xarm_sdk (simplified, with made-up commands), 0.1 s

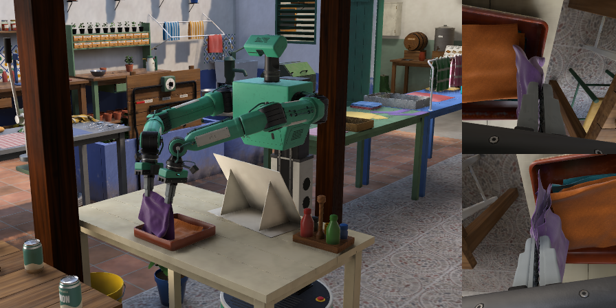R 784 -60 188, 21 13 -97, -98 4 -20, 3. L 788 56 184, 20 -8 -98, 98 -4 21, 3. Base. Camera 2280 1621 887, -74 -63 -24, -64 77 -1
right.set_servo_cartesian([784.4, -60.2, 187.6, -168.2, 7.7, -90.5])
right.set_gripper_position(25)
left.set_servo_cartesian([787.8, 55.6, 183.9, 168.1, 3.8, 86.7])
left.set_gripper_position(26)
base.move(0.0, 0.0, 0.0)

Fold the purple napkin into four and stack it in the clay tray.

right.set_servo_cartesian([770.5, -59.8, 180.6, -167.8, 8.0, -90.5])
right.set_gripper_position(20)
left.set_servo_cartesian([774.8, 56.6, 178.0, 167.9, 3.7, 86.6])
left.set_gripper_position(44)
